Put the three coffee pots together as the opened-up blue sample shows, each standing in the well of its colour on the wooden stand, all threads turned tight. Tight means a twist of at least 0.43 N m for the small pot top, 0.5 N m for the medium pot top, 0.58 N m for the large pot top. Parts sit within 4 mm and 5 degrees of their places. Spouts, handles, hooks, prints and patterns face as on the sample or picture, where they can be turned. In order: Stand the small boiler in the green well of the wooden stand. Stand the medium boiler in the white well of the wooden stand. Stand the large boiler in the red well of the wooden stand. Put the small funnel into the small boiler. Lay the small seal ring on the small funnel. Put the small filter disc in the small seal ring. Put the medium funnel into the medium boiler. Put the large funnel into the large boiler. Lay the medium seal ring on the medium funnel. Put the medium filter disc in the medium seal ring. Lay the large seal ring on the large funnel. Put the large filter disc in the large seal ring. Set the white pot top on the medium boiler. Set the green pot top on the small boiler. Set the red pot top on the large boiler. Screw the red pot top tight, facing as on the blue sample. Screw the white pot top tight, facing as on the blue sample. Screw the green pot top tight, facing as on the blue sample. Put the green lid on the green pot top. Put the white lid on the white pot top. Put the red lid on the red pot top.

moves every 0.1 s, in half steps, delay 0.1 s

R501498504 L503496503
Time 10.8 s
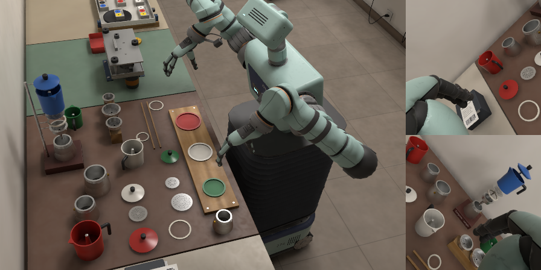C545 R492719540500600500408500461081t513490603i518589604m503590605e495681622 L532716443500600500592500539081t513510603i518411604m503410605e615712438

B505502496
L501498504 B517506487
B531510477
B540512472
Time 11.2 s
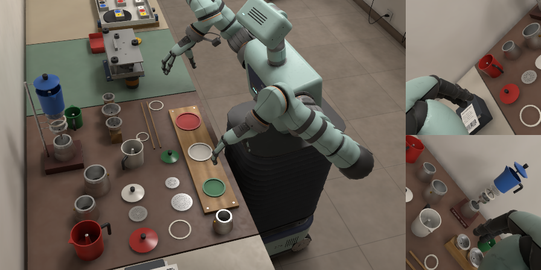C545 R489718541499600500407499464081t513490603i518589604m503590605e493681621 L527716442499600500593501536081t513510603i518411604m503410605e610712436

B541512472
R496498500 B532510477
B516506487
hold
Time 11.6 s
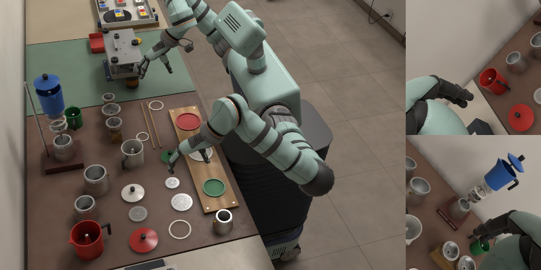C545 R470720536501600501404501471081t513490603i518589604m503590605e484681619 L500718435501600501596499529081t513510603i518411604m503410605e586712424

hold
hold
hold
hold
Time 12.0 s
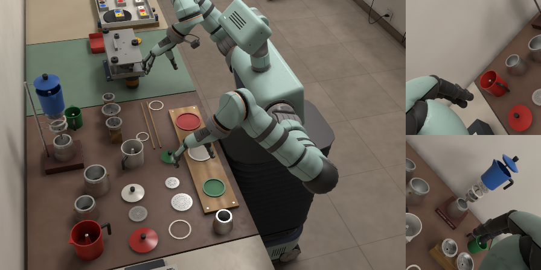C545 R475718539499600500404499471081t513490603i518589604m503590605e484680619 L504716438499600500596501529081t513510603i518411604m503410605e584713423

L495500498
hold
hold
hold
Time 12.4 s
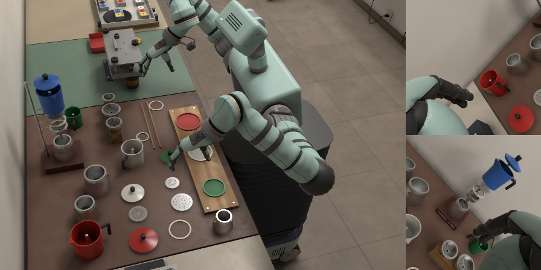C545 R473719538500600500404500471081t513490603i518589604m503590605e484681619 L502716436500600500596500529081t513510603i518411604m503410605e584712424

hold
R498500501499502498500
R496498501494508496500
R497496503486516492500
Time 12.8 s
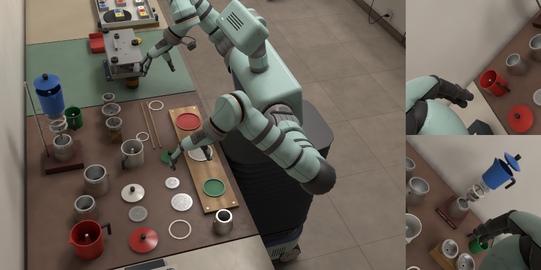C545 R473719538501600499404501473081t513490603i518589604m503590605e484681619 L502717436500600500596500529081t513510603i518411604m503410605e584712424

R495496504480526486500
R490498506472536478500
R481496507467548474500
R476496509463558469500
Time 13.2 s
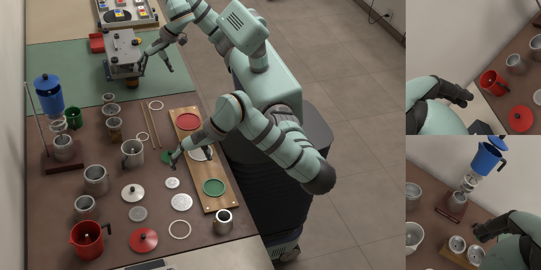C545 R471718537511597480401511495081t513490603i518589604m503590605e482684621 L503716437500600500596500529081t513510603i518411604m503410605e584712424

R471496513460568462500e476540520
R464498518458578456500e474546523
R456498525457588454500e478546528
R452500536457596450500e481550533
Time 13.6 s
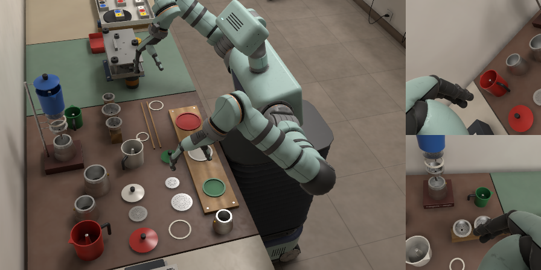C545 R463718539517580442419544538081t513490603i518589604m503590605e477692626 L502717437500600500596500529081t513510603i518411604m503410605e584713424

R447504546458604445500e484552536
R446508555461610442500e488552537
R445514564466614438500e493550537
R448518571471618436500e497548537
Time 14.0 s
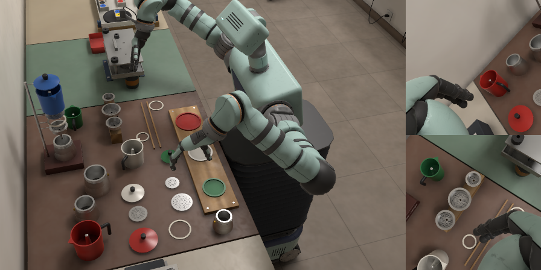C545 R450719549486555418490582557081t513490603i518589604m503590605e474703634 L503716437500600500596500529081t513510603i518411604m503410605e584713423

R453522580477620434500e502546540
R462526585481618432500e508544542
R473526587484616431500e509542541
R482526586489612431500e513536540
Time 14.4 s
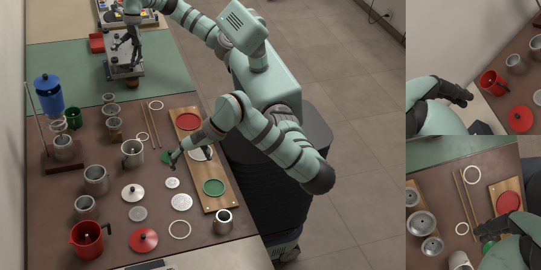C545 R439724567447560440568572512081t513490603i518589604m503590605e475713644 L502716437500600500596500529081t513510603i518411604m503410605e584713423

R491524583491606433500e515532535 Le501496502
R499520575495600436500e516530530
R505516569498594439500e517524528
R509512563499584442500e516518524
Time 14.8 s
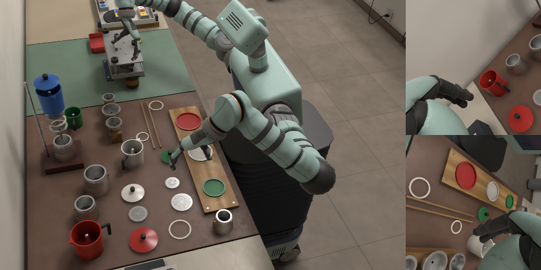C545 R437731586452585479577530444081t513490603i518589604m503590605e479720653 L502716437500600500596500529081t513510603i518411604m503410605e584712424

R510508554499574447500e517518523
R511504545501566452500e516512520
R512500536501556459500e515508516
R511498528502544467500e508508510
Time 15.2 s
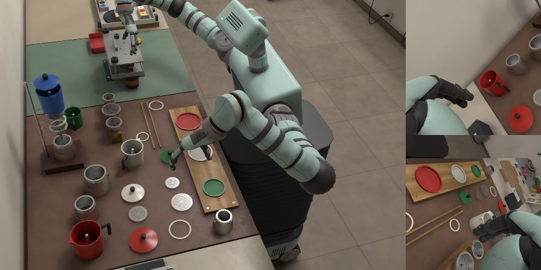C545 R440733598482598497542505410081t513490603i518589604m503590605e484724659 L502716437500600500596500529081t513510603i518411604m503410605e584712424

R508498521501534474500
R506498515500522483500
R505496509501512491500
hold
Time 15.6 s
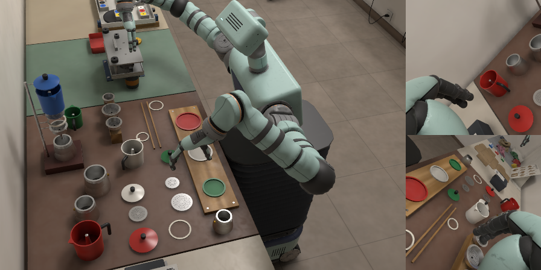C545 R442733603499600500521500402081t513490603i518589604m503590605e486725661 L502716437500600500596500529081t513510603i518411604m503410605e584713424

hold
hold
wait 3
R504496500
hold
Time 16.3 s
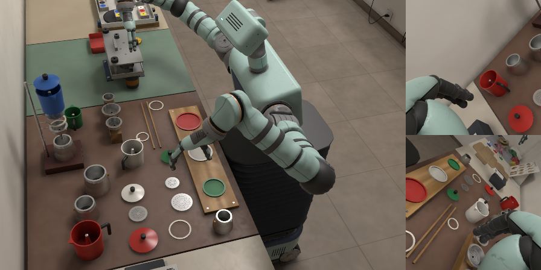C545 R442733603500600500520500402081t513490603i518589604m503590605e486725661 L502716437500600500596500529081t513510603i518411604m503410605e584713424

hold
hold
L503496501
L498496501501498504500
L489494500501494508500
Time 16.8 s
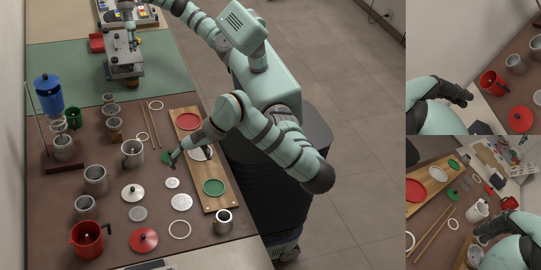C545 R443733603500600500520500402081t513490603i518589604m503590605e486725661 L502716437500600500596500529081t513510603i518411604m503410605e584712424

L478490500503492514500
L470486501503490520500
L463482497504486526500
L455476496504486533500
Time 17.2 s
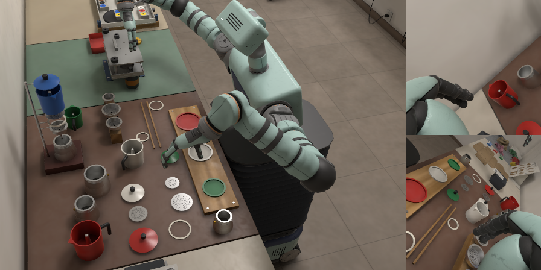C545 R443733603500600500520500402081t513490603i518589604m503590605e486725661 L496714437488599502593511536081t513510603i518411604m503410605e584711424

L449468496504488537500
L445460495501490542500e504478509
L443452496500494549500e505480509
L446444499498500552500e505482509
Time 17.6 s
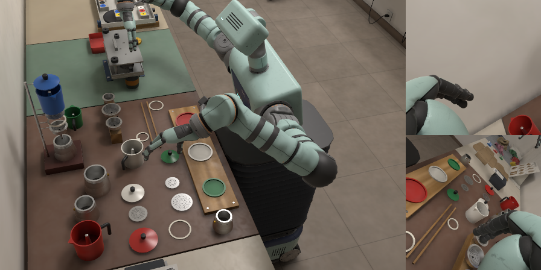C545 R443733603500600500520500402081t513490603i518589604m503590605e486724661 L482707436459591502582536544081t513510603i518411604m503410605e584708426

L453438505495508555500e506484510
L461434515491516555500e508484510
L471434526487526554500e511484511
L485442538483534550500e513482512
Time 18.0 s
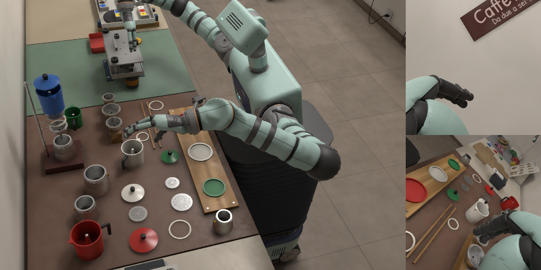C545 R443733603500600500520500402081t513490603i518589604m503590605e486725661 L471693438427568504565567536081t513510603i518411604m503410605e586704428

L500456551475542540500e512486510
L516476558465548531500e514490508
L528504558455552522500e515494507
L540534553449554511500e516496509
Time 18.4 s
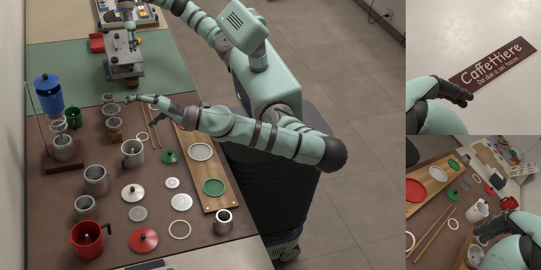C545 R443733603500600500520500402081t513490603i518589604m503590605e487724662 L471685450414549518549587498081t513510603i518411604m503410605e590699431

L551566545443554496500e518498508
L563588530443550485500e520498507
L571604513446546476500e520500507
L580612497449542468500e517502506
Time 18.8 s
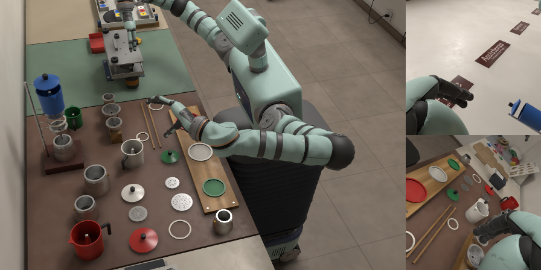C545 R442733603500600500520500402081t513490603i518589604m503590605e487724661 L482701458426561526541573446081t513510603i518411604m503410605e595699433

L585614480453536460500e517504504
L589606470459532456500e514506503
L591596463465526453500e511508502
L590584461471520453500e511508500
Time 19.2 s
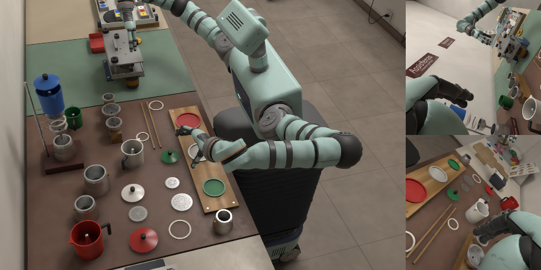C545 R443733603500600500520500402081t513490603i518589604m503590605e486724661 L502727453454587518539538416081t513510603i518411604m503410605e600699435

L586570461476514454500e510508498
L578556464480510458500e507508497
L570542469485508465500e506508498
L557532476489506470500e504508499
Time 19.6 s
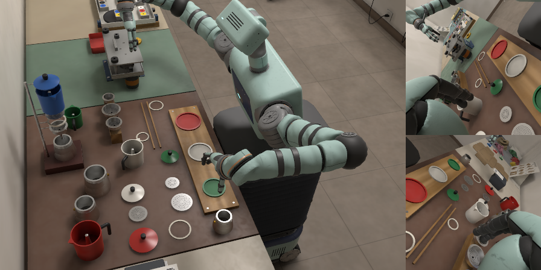C545 R443733603500600500520500402081t513490603i518589604m503590605e487724661 L521742444484599506538512408081t513510603i518411604m503410605e604701436

L542522482491502476500e501506497
L529512487494502483500e499504496
L517504494e499502496
L506500500
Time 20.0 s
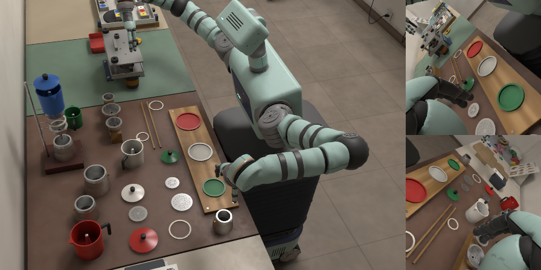C545 R443733603500600500520500402081t513490603i518589604m503590605e486724661 L529747440500600501537501407081t513510603i518411604m503410605e606702437

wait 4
L503496501
hold
L503496501
L503496501
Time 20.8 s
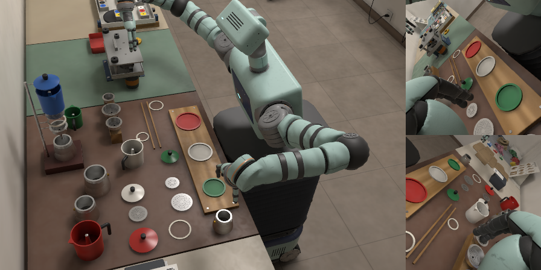C545 R443733603500600500520500402081t513490603i518589604m503590605e486724661 L530747440500600500537500407081t513510603i518411604m503410605e606702436

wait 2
L503510501500514500500t500497501i500503501m500504500
L503526501500526500500t500491501i500509501m500509500
L502538499500530500500t500496501i500504501m500501500
L502546499500532500500t500482503i500511502m500506500
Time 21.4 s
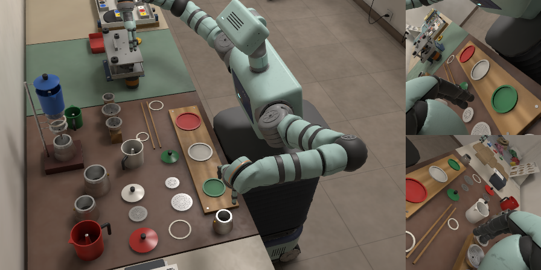C545 R443733603500600500520500402081t513490603i518589604m503590605e486724661 L530750440500600500527500404080t513507604i518415605m503414605e604702435

L503554501498532501500t500497500i500502500
L503556501498532501500t500498499i500503499
L503554501500532500500m500503500
L503548501500530500500t500496500i500503500m500504500
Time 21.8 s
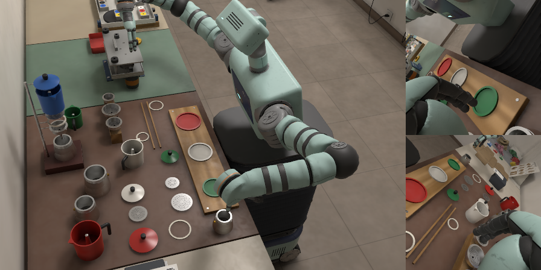C545 R443733603500600500520500402081t513490603i518589604m503590605e486724661 L530762440500600500503500400065t513498605i518422606m504420605e598705431

L501538502498530501500t501479500i500513501m500509500
L501530502498530501500t500501500i500499500m499500500
L503514501500518500500m500497500
L503502501i500493499
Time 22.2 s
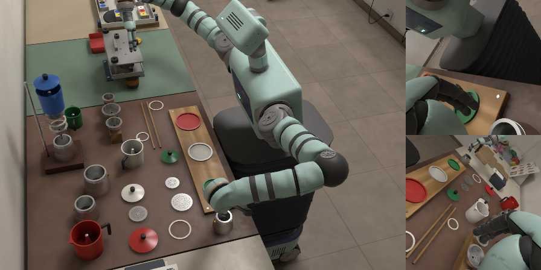C545 R443733602500600500520500402081t513490603i518589604m503590605e487724661 L530772440500600500479500402049t513489605i518429606m503426605e591709427

hold
hold
L500510500
L500526500
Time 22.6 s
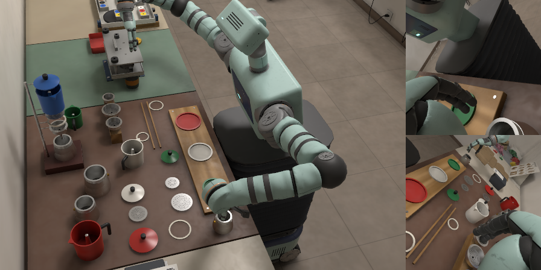C545 R443733603500600500520500402081t513490603i518589604m503590605e487724661 L530772440500600500477500403066t513500605i518422605m504421605e591709426

L500534500
L501534502
L503528501
L503520501
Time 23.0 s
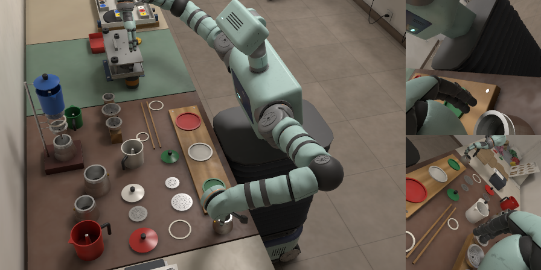C545 R443733602500600500520500402081t513490603i518589604m503590605e487724661 L529780440500600500477500403066t513500605i518422605m504421605e589711425

L503514501
L503508501
hold
hold
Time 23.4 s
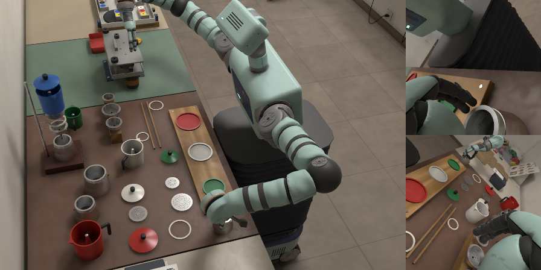C545 R443733603500600500520500402081t513490603i518589604m503590605e487724661 L530784440500600500477500403066t513500605i518422605m504421605e588712424

hold
Lt500496500i500505500m500505500
hold
Lt500496500i500505500m500505500
Lt500496500i500505500m500505500
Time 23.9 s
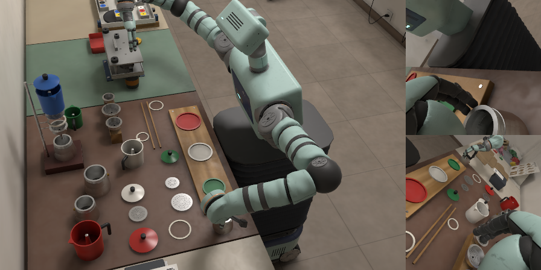C545 R443733603500600500520500402081t513490603i518589604m503590605e487724661 L530784440500600500477500403059t513497605i518426605m504425605e588712424

Lt500496500i500505500m500505500
Lt500496500i500505500m500505500
Lt500496500i500505500m500505500
Lt500496500i500505500m500505500
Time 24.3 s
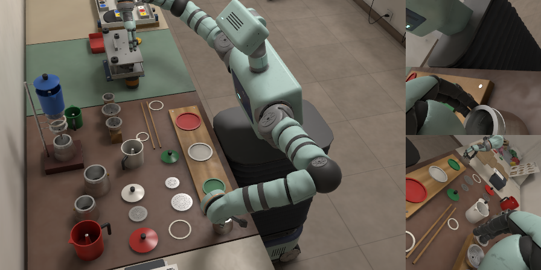C545 R443733603500600500520500402081t513490603i518589604m503590605e487724661 L530784440500600500477500403049t513493605i518431605m504431605e588712424

Lt500496500i500499500m500505500
Lt500501500i500499500m500505500
Lt500494500i500504500m500501500
Lt500483498i500512499m500504499
Lt501472495i499517497m500507498
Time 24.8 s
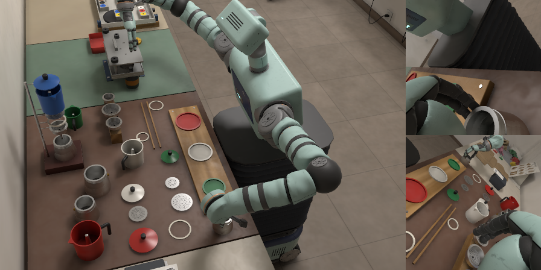C545 R443733603500600500520500402081t513490603i518589604m503590605e487724661 L530784440500600500477500403046t513492605i518433605m504435606e588712424

Lt502472494i499517496m500509497
Lt502471493i499519496m500511497
hold
L501494502
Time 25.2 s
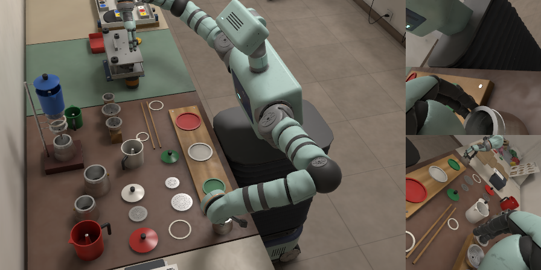C545 R443733603500600500520500402081t513490603i518589604m503590605e487724661 L530784440500600500477500403042t513489605i518435605m503435605e588712424

L501488502
L503474501500504500500
L503458501500510500500
L498454518500514500500
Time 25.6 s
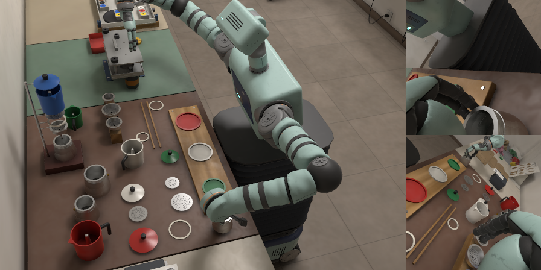C545 R443733602500600500520500402081t513490603i518589604m503590605e487724661 L530781440500600500476500403042t513489605i518435605m503435605e588711425

L491462550500516500500
L487476578500518500500
L483488596500520500500
L483496601500520500500
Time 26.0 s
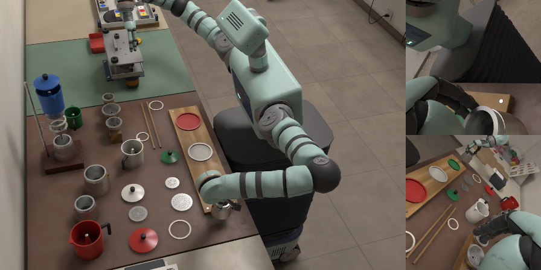C545 R443733603500600500520500402081t513490603i518589604m503590605e487724661 L528774450500600500464500407042t513489605i518435605m503435605e586712424

L485498596502518499500
L488500580503518501500e437532486
L489500562503518501500e437524492
L494500541503514501500e455522494
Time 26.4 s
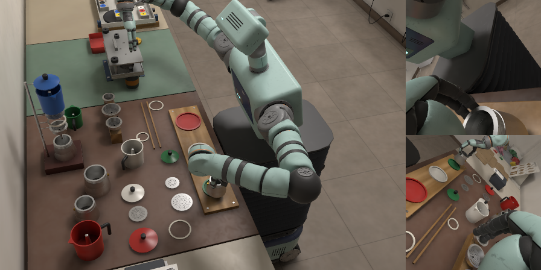C545 R442733603500600500520500402081t513490603i518589604m503590605e486724661 L524774470500600499451500413042t513489605i518435605m503435605e574719420

Le478510500
L504498505500502500500
L503496501500500500500
hold
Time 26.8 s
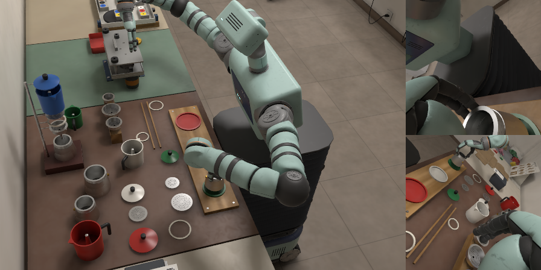C545 R443733603500600500520500402081t513490603i518589604m503590605e486725661 L523774476500600500445500417042t513489605i518435605m503435605e569721420

L502504499
L504516499
L503520497
L501514497500500500500
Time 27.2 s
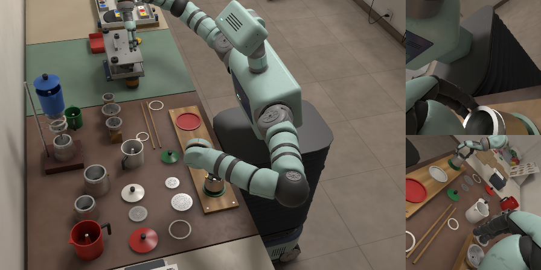C545 R443733603500600500520500402081t513490603i518589604m503590605e486725661 L523776476500600500445500416042t513489605i518435605m503435605e569721420

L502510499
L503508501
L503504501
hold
